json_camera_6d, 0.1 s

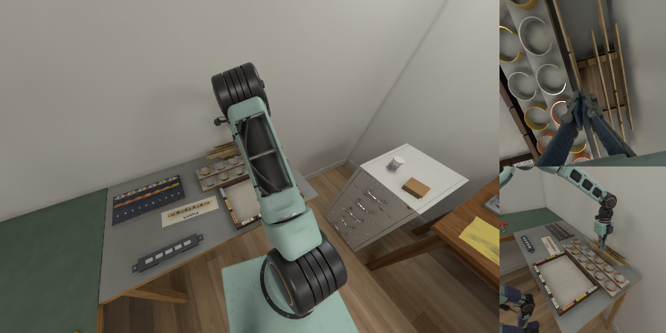R -70 -108 886, -3 61 79, -45 -71 54, 2. Camera 683, 0 -66 -75
{"arm": {"position": [-0.070, -0.108, 0.886], "rotation": [-0.893, 0.340, -0.294, -0.449, -0.712, 0.540], "gripper": 0.002}}

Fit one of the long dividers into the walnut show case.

{"arm": {"position": [-0.050, -0.080, 0.854], "rotation": [-0.893, 0.335, -0.300, -0.449, -0.684, 0.575], "gripper": 0.000}}
